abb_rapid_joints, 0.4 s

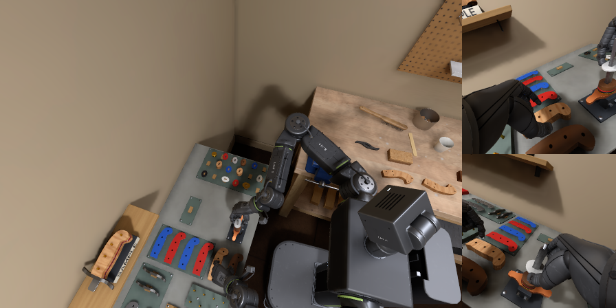R joints 99 43 -108 131 41 -62 116, 461 -40 110, 5 41 -91, 100 -6 2, 14, tips 13 20 104, 13 56 105, 5 37 53, -9 36 47, -18 35 42. L joints 107 58 -124 128 42 -37 97, 474 123 83, 0 -40 -92, -99 12 -5, 24, tips 13 -14 104, 13 -64 106, 6 -36 62, -8 -34 55, -18 -33 50. Torso joints 740. Base. Camera 409 237 1122, 14 -50 -86, -97 -25 -1
T_ROB_R: MoveAbsJ [98.8,42.9,-108.4,131.2,41.3,-61.7,116.3], vmax, fine, tool0;
T_ROB_R: g_MoveTo 13.9;
T_ROB_R: Set_thumb [12.7,20.3,104.3];
T_ROB_R: Set_index [12.7,56.4,105.1];
T_ROB_R: Set_middle [5.2,37.4,52.8];
T_ROB_R: Set_ring [-8.6,36.2,46.7];
T_ROB_R: Set_little [-18.3,35.1,42.4];
T_ROB_L: MoveAbsJ [106.9,57.7,-124.5,127.8,41.7,-36.9,96.5], vmax, fine, tool0;
T_ROB_L: g_MoveTo 23.7;
T_ROB_L: Set_thumb [12.7,-14.1,104.1];
T_ROB_L: Set_index [12.9,-64.5,105.7];
T_ROB_L: Set_middle [5.6,-36.3,62.0];
T_ROB_L: Set_ring [-8.1,-33.8,55.4];
T_ROB_L: Set_little [-18.3,-33.1,49.8];
Set_torso [740.4];
Set_base [0.0,0.0,0.0];

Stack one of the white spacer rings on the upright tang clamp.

T_ROB_R: MoveAbsJ [93.4,42.2,-111.0,129.5,33.4,-60.5,118.9], vmax, fine, tool0;
T_ROB_R: g_MoveTo 12.1;
T_ROB_R: Set_thumb [12.7,19.2,104.3];
T_ROB_R: Set_index [12.5,57.4,105.1];
T_ROB_R: Set_middle [5.2,36.9,53.5];
T_ROB_R: Set_ring [-8.7,36.4,46.7];
T_ROB_R: Set_little [-18.0,35.1,42.3];
T_ROB_L: MoveAbsJ [106.8,57.7,-124.5,127.8,41.6,-36.9,96.6], vmax, fine, tool0;
T_ROB_L: Set_thumb [12.6,-14.1,104.1];
T_ROB_L: Set_index [12.8,-64.6,105.7];
T_ROB_L: Set_middle [5.6,-36.5,61.7];
T_ROB_L: Set_ring [-8.1,-33.8,54.7];
T_ROB_L: Set_little [-18.2,-33.1,49.9];
Set_base [-0.1,-0.1,0.0];
